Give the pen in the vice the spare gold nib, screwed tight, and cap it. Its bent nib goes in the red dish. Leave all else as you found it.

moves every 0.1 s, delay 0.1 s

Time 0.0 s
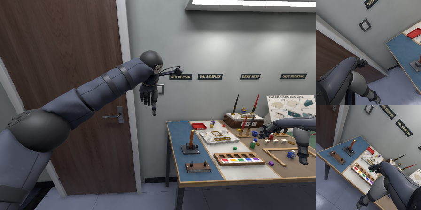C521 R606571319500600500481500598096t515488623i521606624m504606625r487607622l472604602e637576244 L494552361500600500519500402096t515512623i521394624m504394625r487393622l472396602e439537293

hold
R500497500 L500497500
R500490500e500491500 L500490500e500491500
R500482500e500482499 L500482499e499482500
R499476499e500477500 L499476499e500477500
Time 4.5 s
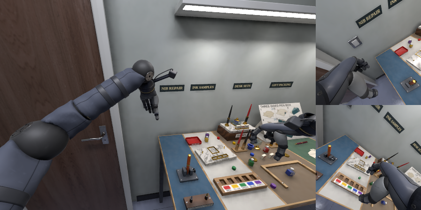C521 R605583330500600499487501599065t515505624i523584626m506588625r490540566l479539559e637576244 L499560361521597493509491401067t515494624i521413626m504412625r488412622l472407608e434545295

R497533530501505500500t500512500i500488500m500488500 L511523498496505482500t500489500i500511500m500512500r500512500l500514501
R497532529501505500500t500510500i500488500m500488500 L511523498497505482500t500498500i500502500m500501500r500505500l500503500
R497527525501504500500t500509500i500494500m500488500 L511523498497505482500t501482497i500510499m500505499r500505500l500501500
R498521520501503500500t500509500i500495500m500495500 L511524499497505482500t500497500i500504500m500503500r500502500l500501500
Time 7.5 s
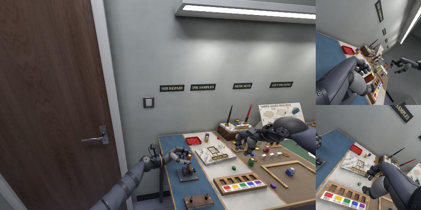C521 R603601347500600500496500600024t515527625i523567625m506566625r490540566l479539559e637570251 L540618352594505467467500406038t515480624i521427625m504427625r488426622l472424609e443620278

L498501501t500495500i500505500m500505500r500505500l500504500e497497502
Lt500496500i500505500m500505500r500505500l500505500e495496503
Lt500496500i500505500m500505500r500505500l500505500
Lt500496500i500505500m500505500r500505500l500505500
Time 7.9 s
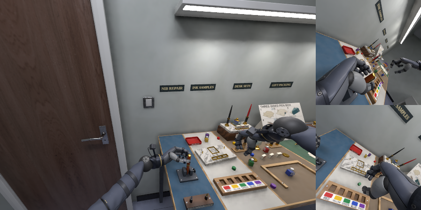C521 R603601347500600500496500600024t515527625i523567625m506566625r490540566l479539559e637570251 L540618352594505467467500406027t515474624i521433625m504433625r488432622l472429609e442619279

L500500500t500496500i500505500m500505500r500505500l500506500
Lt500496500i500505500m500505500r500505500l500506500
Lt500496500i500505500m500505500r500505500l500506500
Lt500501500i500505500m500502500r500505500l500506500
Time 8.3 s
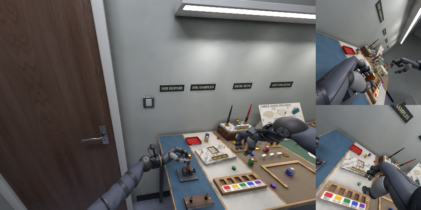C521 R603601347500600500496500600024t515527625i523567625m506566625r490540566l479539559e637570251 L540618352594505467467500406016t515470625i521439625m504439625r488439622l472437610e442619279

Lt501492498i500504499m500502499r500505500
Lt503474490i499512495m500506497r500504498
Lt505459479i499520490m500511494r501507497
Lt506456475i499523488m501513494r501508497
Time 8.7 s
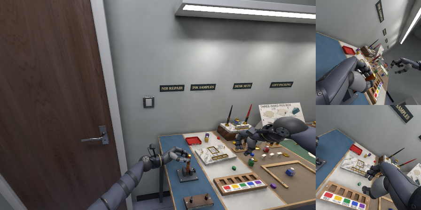C521 R603601347500600500496500600024t515527625i523567625m506566625r490540566l479539559e637570251 L540618352594505467467500406012t515468624i521442625m504441625r487442622l472443610e442619279

Li498525488m501514494r501507497l501501500
Ll501502500
L501498499m500514493r501508497
L501495499r501507497e495496503
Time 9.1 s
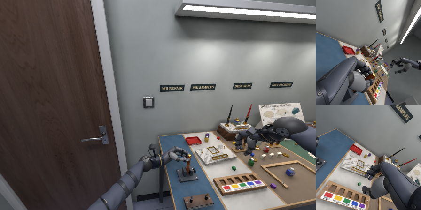C521 R603601347500600500496500600024t515527625i523567625m506566625r490540566l479539559e637570251 L540618352594505467467500406010t515466623i521442625m504441625r487442622l473444610e442619279

L501491499500500500500e492493505
L500488499e493492506
L500485499e494493505
L500491499e495495504
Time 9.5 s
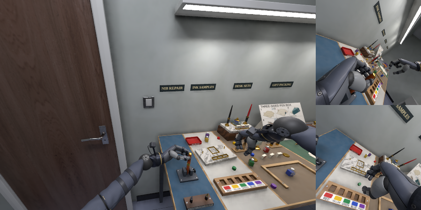C521 R603601347499600500496500600024t515527625i523567625m506566625r490540566l479539559e637570251 L540615352594505467467500406009t515465623i522441625m503441625r488443621l473445609e440617280

L500493499i498526487r500505498
hold
hold
hold
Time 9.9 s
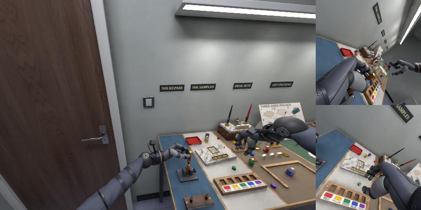C521 R603601347500600500496500600024t515527625i523567625m506566625r490540566l479539559e637569251 L540612352594505467467500406009t515465623i521441625m503441625r487443621l473445609e438615281

L500500499t506460478i499524488
Lt504467484i499520491m501511495r501503499
Re499503501 Lt503474489i499516493m501509496r501502499
Lt502480493i500513495m501507497r500501500
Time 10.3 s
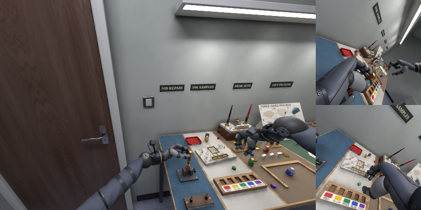C521 R603601347500600500496500600024t515527625i523567625m506566625r490540566l479539559e637569251 L540612352594505467467500406010t515466623i521441625m503441625r488443621l473445609e438615281

Re499507502 Lt501483494i500512496m501506497e499499500
Re498510503 Lt501485495i500510496r500501500
Lt501486496i500510497
Re499507502 Lt501487497i499509497
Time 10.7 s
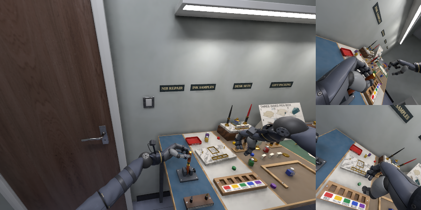C521 R603601347499600500496500600024t515527625i523567625m506566625r490540566l479539559e636573252 L540613352594505467467500406011t515467624i521441625m504441625r487442621l473445609e438615282

Re498511504 Lt501487496m501505498r500501500
Re497514505 Lt502487496i499507497
Re497514504 Lt502488496
Re496517505
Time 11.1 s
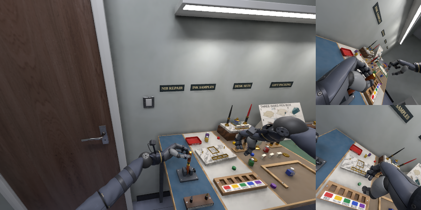C521 R603601347500600500496500600024t515527625i523567625m506566625r490540566l479539559e636577253 L540613352594505467467500406011t515467624i520441625m504441625r487442621l473445609e438615282

Re494521508 Lt501489497i500507498
Re492524510
Re490526511 Lm500504498
Re488527512
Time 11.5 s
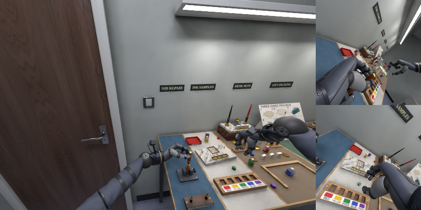C521 R603601347499600500496500600024t515527625i523567625m506566625r490540566l479539559e633586256 L540613352594505467467500406012t515468624i521441625m504441625r487442621l473445609e438615282

Re486528514
Re484528515
R500500500500502499500e483526515 L500499499
R500500500499514499500e488515513 L500493499
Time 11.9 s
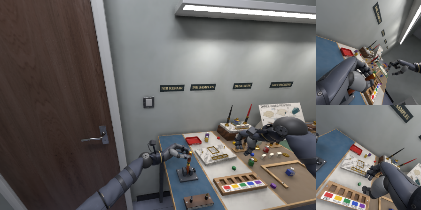C521 R603601347499600500496500600024t515527625i523567625m506566625r490540566l479539559e627598261 L540613352594505467467500406012t515468624i521441625m504441625r487442621l473445609e438615282

R500500499499529500500 L500486500
R500499499500542500500 L500481499
R498499499500548500500 L498480499
R483499501500537500500 L486481495500496500500
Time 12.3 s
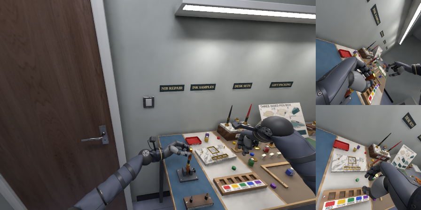C521 R603601347500600500543500590024t515527625i523567625m506566625r490540566l479539559e624601267 L540607352594505467467500406012t515468624i521441625m504441625r487442621l473445609e436613283

R464500504500520500500e491486528 L472485490500491501500
R451500505500508499500e499471524 L461499485500488500500
R447499503e500464524 L457514482500488499500
R446501502e495465527 L468533484500491499500
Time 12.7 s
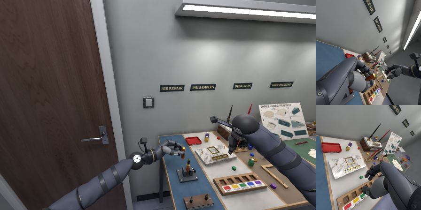C521 R587602349501600500566499575024t515527625i523567625m506566625r490540566l479539559e621594279 L528604348598506481481500402012t515468624i521441625m504441625r487442621l473445609e420610281

R447502503e488466530 L483545491500494500500
R447502505e482468532 L493545497500497500500
R446502505e478468532 L495537499500499499500
R446503503500502501500e471469533 L497522498
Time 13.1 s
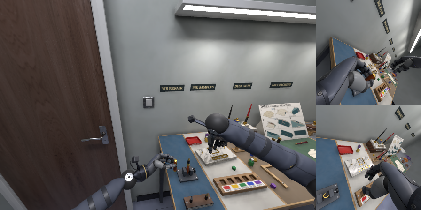C521 R564602350501600500566499575024t515527625i523567625m506566625r490540566l479539559e615580292 L520621344599506488488500401012t515468624i521441625m504441625r487442621l473445609e414621269

R447504503500506501500e465470533
R458512503499518501500e462466530 Le501500500
R472522502499532501500e459463526
R485527501500541500500e460469521
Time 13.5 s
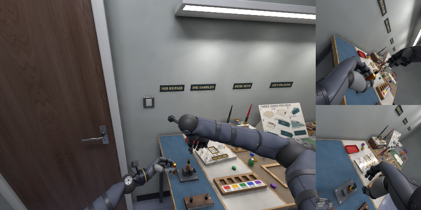C521 R544606351500600499580501560024t515527625i523567625m506566625r490540566l479539559e601566306 L520625344599505489488500401012t515468624i521441625m504441625r487442621l473445609e418627265

R493530500501547500500e462480517
R498530500500546500500e467488513
R500524500500537500500e474491509
R501517500500527500500e483493505
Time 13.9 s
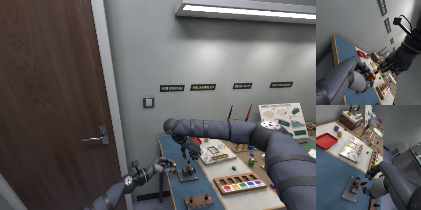C521 R541618352500600500600500499024t515527625i523567625m506566625r490540566l479539559e585556313 L520625344599505489489500401012t515468624i521441625m504441625r487442621l473445609e418627265

R501512499500520500500e488495503
R500508499500514500500e492498502
R500504500500507500500e496499501
hold
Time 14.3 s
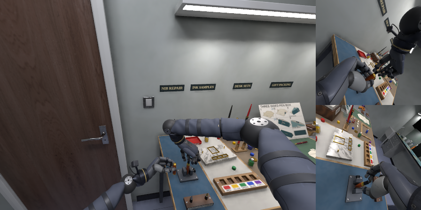C521 R541623352500600500596500472024t515527625i523567625m506566625r490540566l479539559e578554315 L520625344599505489488500401012t515468624i521441625m504441625r487442621l473445609e418627265

hold
hold
R500500499t500506500i500496500m500495500 L500500500
R500500498500499500500e499493499
Ri500495500m500495500e498491499
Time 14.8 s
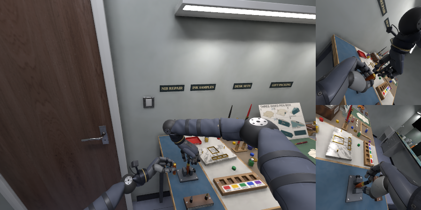C521 R541623351500600500596500472019t515530625i524565625m506564626r490540566l479539559e578554315 L520625344599505489488500401012t515468624i521441625m504441625r487442621l473445609e418627265

R499499499500499500500t500505500i500495500m500495500
Rt500505500i500495500m500495500e498494499
R500500500500499500500t500505500i500495500m500494500
R500500500500498500500t500500499i500495500m500494500e497492499
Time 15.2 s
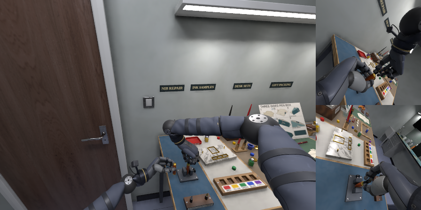C521 R541623351500600500596500473008t515535625i524559625m506557626r490540566l479539559e577550315 L520625344599505488488500401012t515468624i521441625m504441625r487442621l473445609e418626265

R500500500500498500500i500495500m500494500e497491499
R501500500500497500500m500500499
R500500500500495500500t500511497i499497498m500497497r500500499
R500500500500493500500t501519494i498495497m500493495r500500497l500500497
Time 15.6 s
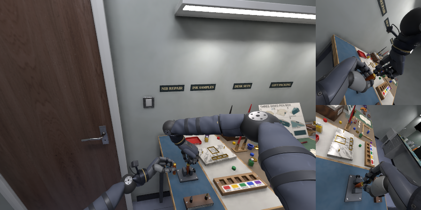C521 R541623351500600500597500477006t515534624i524555626m506554626r490540566l479539559e576548315 L519625344599505489488500401012t515468624i521441625m504441625r487442621l473445609e418627265

R500500500500490500500t501518495m500493497l501500497
R501499500500486500500t501516495i499494498r500500497
R501499500500481500500t501517494i499492497m499492496r500500497l501501498
R501500500500467500500t501519493i498491496m499491495l501500498
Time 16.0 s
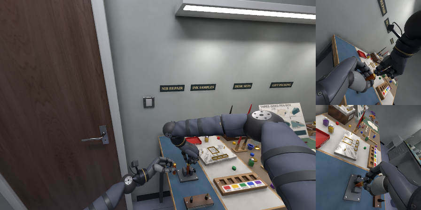C521 R541623351500600500600500495003t516537624i524556625m506554625r490540562l479539557e578547314 L520625344599505489488500401012t515468624i521441625m504441625r487442621l473445609e418627265

R501500501501453500500t500521492i498490496m499490495r500500497l500500498
R501499501501446500500m500491496r500501497l500500498
R501499501500444500500t498520492m500493496l500500498
R501500501500444500500t496519492i498489496r500501497l500501498
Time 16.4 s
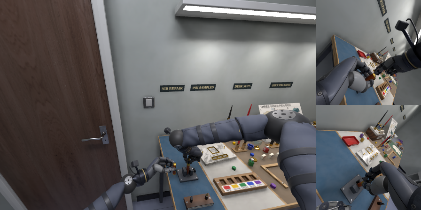C521 R541624351500600500580500560000t520538624i524556625m506551624r490540559l479540554e588544310 L520625344599505488488500401012t515468624i521441625m504441625r487442621l473445609e418627265

R500499502500444500500e549511472
R500499501500444500500t494519492m500496498r500501498l500501498
R500499501500445501500t498519492i497491496m500493496l500501499e541509467
R500499502501450501500
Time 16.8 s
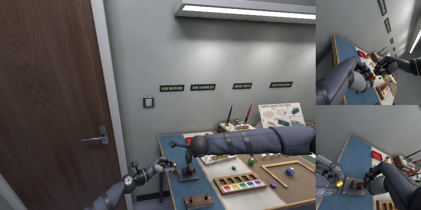C521 R541624351500600499509501600000t520539624i525555625m506551624r490541557l478541552e607548299 L519625344599505488488500401012t515468624i521441625m504441625r487442621l473445609e417627265

R499500501501456501500r499502499 L499500500500499500500
R499499501500461500500
R498499500500465500500e506498492 Lt502489497i500508497m500503499
R498499500500468500500
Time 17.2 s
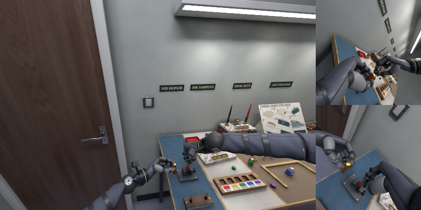C521 R541623351500600499448501585000t521539623i525556625m506550624r490543556l478542551e617550289 L519625344599505489489500401012t515468624i521441625m504441625r487442621l473445609e417626265

R498499500500470500500e504512499
R498499500500470500500
R498499499500468500500
R498499499500467500500
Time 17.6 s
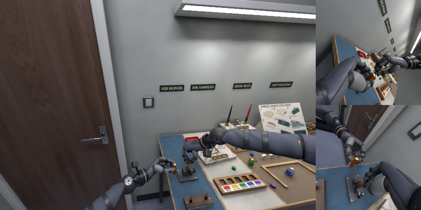C521 R541624351500600500416501554000t522539624i525556625m506550624r490543556l478542551e619553288 L519625344599505489489500401012t515468624i522442625m504441625r487442621l473445609e417627265

R498499499500465500500
R498499499500459500500e484510519
R498499498500454500500
R498499498500449500500e469507530
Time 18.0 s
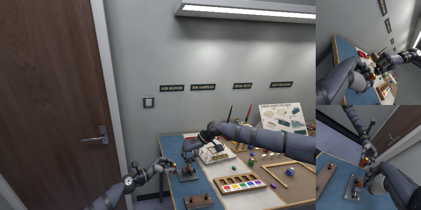C521 R541623352500600500400500500000t522540623i525556625m506550624r490543556l478542551e615558293 L519625344599505489489500401012t515468624i522442625m504441625r487442621l473445609e417626265

R499499498499445500500
R499499498500444500500e457505532
R499499497500444499500
R500499497500443499500e454498525
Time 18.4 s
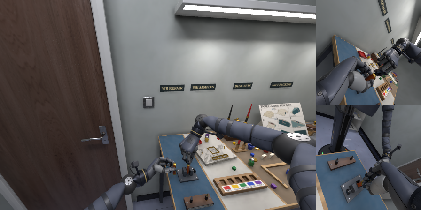C521 R541623351499600501430500428000t522540623i525556625m506550624r490543556l478542551e600561306 L519625344599505489489500401012t515468624i522442625m504441625r487442621l473445609e417626264

R500499497500443498500
R501498497500444498500
R501498498500445498500e471496510
R501498498500462498500
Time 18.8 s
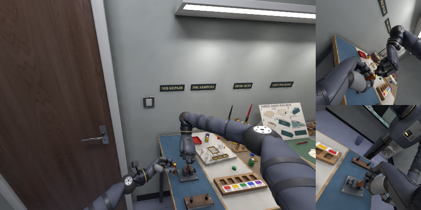C521 R541623351499600500507500400000t522539623i525556625m506550623r490543556l478542551e583561314 L520625344599505489489500401012t515468624i522442625m504441625r487442621l473445609e417626264

R502498498500485499500
hold
R502498499500500499500
R500499499500500500500
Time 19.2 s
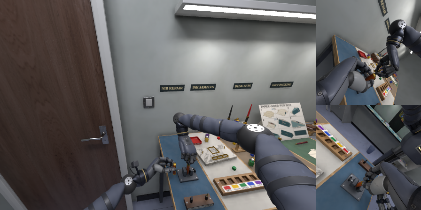C521 R541623351499600500530500405000t522539623i525556625m506550624r490543556l478542551e578560315 L520625344599505489489500401012t515468624i522442625m504441625r487442621l473445609e417626264

hold
hold
hold
Rt495517493m499495497
R501499498500501499500t497508497i499496498m500498498
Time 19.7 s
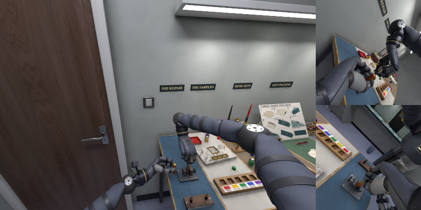C521 R540623351499600500530500405000t522540623i525556625m506550624r490543556l478542551e578560316 L520625344599505489489500401012t515468624i522442625m504441625r487442621l473445609e417626264

R502499498t500499500i500501500m501500500
R502498498500502499500t500498500i500502500m501502500
R502498499500505499500t500498500i500503500m500503500
R503499500500517499500t499498500i500504500m500505500
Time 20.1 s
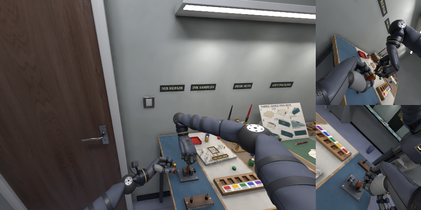C521 R541623351500600500528500404003t523536624i525558625m507551624r490543556l478542551e579560316 L520625344599505489489500401012t515468624i522442625m504441625r487442621l473445609e418626265

R503500500500530500500t497494500i500507500m500512501r500498502l500499502
R502500500500543500500t494492500i499505500m500514501r500499504l501497503e523503492 Lt500488497
R501500500500552500500t494494500m500511501r500498507l501498505
R501500499500555500500t496498500m500503501l501499503e540501482
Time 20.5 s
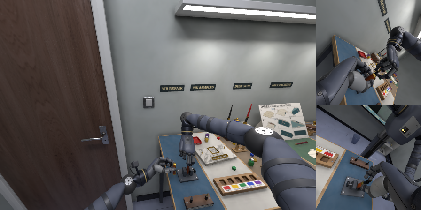C521 R541624351500600500478500402019t518529624i524564625m507564624r490542559l478539554e584562314 L520625344599505489489500401012t515468624i522442625m504441625r487442621l473445609e417627264

R501500499500556500500t498501500r500500504
R500499500500556500500r500500502l500500502e546497471
R500500500500556501500r500500502
R500500499501557501500r500500502e542493466
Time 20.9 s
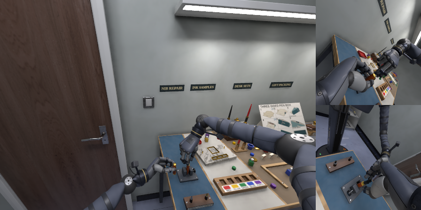C521 R541623351501600500413501450020t516529624i524564625m507565625r490541564l478539557e601561305 L519625344599505489489500401012t515468625i522442625m504441625r487442621l473445609e417626265

R500499499501555500500r500500502l501500502
R500498499500548501500e525486473
R499500500500542501500r500499501
R499500500501538500500
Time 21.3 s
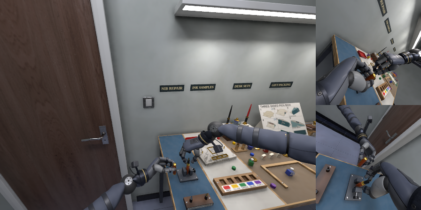C521 R541623351501600499403501524019t515529624i524564625m507565625r490541566l479539559e616557293 L519625344599505489489500401012t515468625i522442625m504441625r487442621l473445609e417626265

R499500500501534500500
R500499499500532501500
R500499499500531501500e503499496
R499500500500533500500e502510500
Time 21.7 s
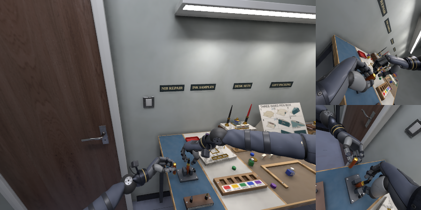C521 R541623351500600500427500568019t515529624i524564625m507565625r490540566l479539559e619552288 L519625344599505489489500401012t515468625i522442625m504441625r487442621l473445609e417626265

R500501501500536500500e498513505
R500500502500538500500
R500499501500542500500
R499499500500548500500
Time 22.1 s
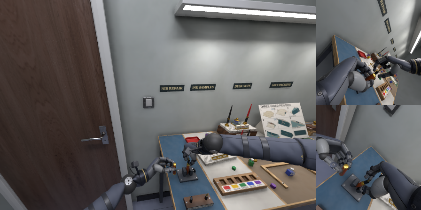C521 R541624351500600499472501596019t515529624i524564625m507565625r490540566l479539559e618556289 L519625344599505489489500401012t515468625i522442625m504441625r487442621l473445609e417627265

R499499501501553500500e466494532
R499500501500555499500
R500500501500556499500e457497533
R500500500500556500500 Lt502488496i499507498
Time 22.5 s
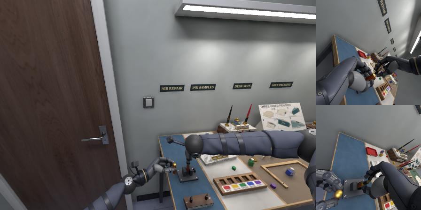C521 R541623351499600500548500588019t515529624i524564625m507565625r490540566l479539559e606554301 L520625344599505489489500401012t515468625i522442625m504441625r487442621l473445609e417627265

R500500499499556500500e457502525
R500501499498556500500e457491520
R499500499499556499500e459484515
R499499499499556499500e461483511
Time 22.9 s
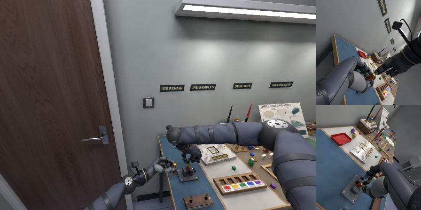C521 R541623351499600500597501523019t515529624i524564625m507565625r490540566l479539559e588554312 L519625344599505489489500401012t516467624i521441626m504441625r487442621l473445609e417626265

R499499500500545500500e471487507
R500499501500523500500
hold
R501500499
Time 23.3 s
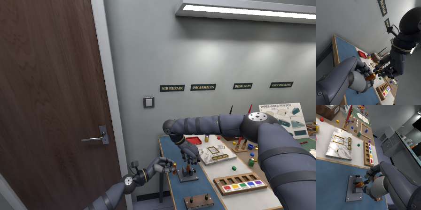C521 R541623351500600500596500471019t515529624i524564625m507565625r490540566l479539559e576549315 L520625344599505489489500401012t516467624i521441626m504441625r487442621l473445609e417626265

R500499499500500500500
hold
R500500500
Rt500504500i500497500m500495500
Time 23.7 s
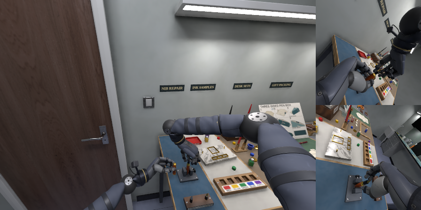C521 R541623351500600500596500471019t515529624i524564625m507565625r490540566l479539559e576549315 L520625344599505489489500401012t516467624i521441626m504441625r487442621l473445609e417627265

R501500500500499500500 Lt500489497i499509497
R500500500i500496500m500495500
R500500500500499500500t499504500i500496500m500495500
R500500500500498500500i500496500m500495500
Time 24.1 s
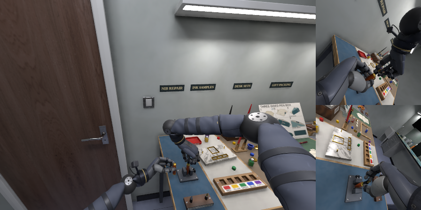C521 R541623351500600500596500472012t516533624i524560625m507559625r490540566l479539559e576549315 L519625344599505489489500401012t515468624i520441625m504441625r487442621l473445609e417627265

R500500500500498500500t500501500i500496500m500495500
R500500500500497500500t500498500i500496500m500495500
R500500500500496500500i500496501m499500500
R500500500500491500500i500496500
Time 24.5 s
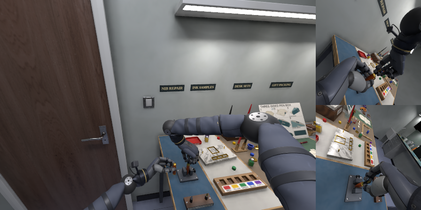C521 R541623351500600500597500476007t515533624i524556625m507555626r490540566l479539559e577549315 L519625344599505489489500401012t515468624i520441625m504441625r487442621l473445609e417627265

R500500500500481500500t500501500i500496500m500498499
R499500500500469500500t501507498i499498498m500495498r500500499e511489494
R499499500500456500500t501511497i499497498m500493497r500500497l500500497
R500499499500448500500l501500497
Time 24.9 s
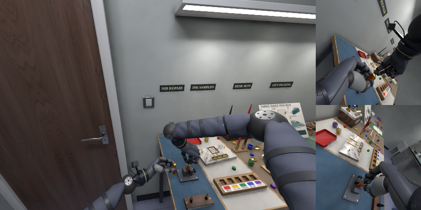C521 R541623351500600500599500512004t515534624i524553625m506554625r490540566l479539559e579546313 L519625344599505489489500401012t515468624i520441625m504441625r487442621l473445609e417627264

R500499499500445501500t500511497i499495498m499493497r500500497e535490482
R500499500500445501500t500512496i498494497r500500497l501501497e543498478
R500499499500445500500t500514495i498493497m499492496
R500499499500445500500t500516494i498493497m500491495r500500497l500500498e551520471
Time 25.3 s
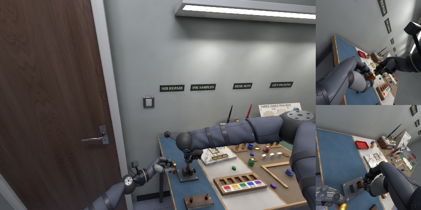C521 R541623351500600499559501581002t516536624i524553625m506553625r490540562l479540555e594543306 L520625344599505489489500401012t515468624i520441625m504441625r487442621l473445609e417627265

R500499499500444500500t500517494i498491497m500490495r500501497l500500498
R501499499501447501500l500500498
R500499499501453501500r500501497l500501498
R500500499500458500500m499489494
